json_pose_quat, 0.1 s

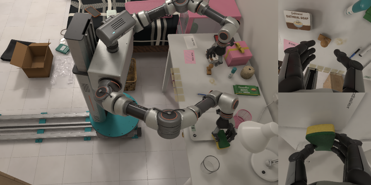R 710 -320 71, 16 -44 -88, 93 38 -2, 41, tips 0 -31 146, 23 29 147, 0 28 147, -23 26 147. L 653 175 124, 0 1 -100, 44 -90 0, 51, tips 0 35 145, 23 -34 146, 0 -34 146, -23 -34 146. Base. Camera 314 -808 1215, -7 52 -85, 99 16 2
{"right": {"position": [0.710, -0.320, 0.071], "rotation": [0.194, 0.539, 0.807, -0.144], "gripper": 0.041, "thumb": [0.000, -0.031, 0.146], "index": [0.023, 0.029, 0.147], "middle": [0.000, 0.028, 0.147], "ring": [-0.023, 0.026, 0.147]}, "left": {"position": [0.653, 0.175, 0.124], "rotation": [0.003, -0.975, -0.224, -0.001], "gripper": 0.051, "thumb": [0.000, 0.035, 0.145], "index": [0.023, -0.034, 0.146], "middle": [0.000, -0.034, 0.146], "ring": [-0.023, -0.034, 0.146]}, "base": [0.000, 0.000, 0.000]}

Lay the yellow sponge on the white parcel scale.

{"right": {"position": [0.710, -0.318, 0.071], "rotation": [0.189, 0.542, 0.805, -0.147], "gripper": 0.027, "thumb": [0.000, -0.026, 0.145], "index": [0.023, 0.025, 0.146], "middle": [0.000, 0.025, 0.147], "ring": [-0.023, 0.024, 0.146]}, "left": {"gripper": 0.052, "thumb": [0.000, 0.036, 0.145], "index": [0.023, -0.034, 0.147], "middle": [0.000, -0.034, 0.147], "ring": [-0.023, -0.034, 0.147]}}
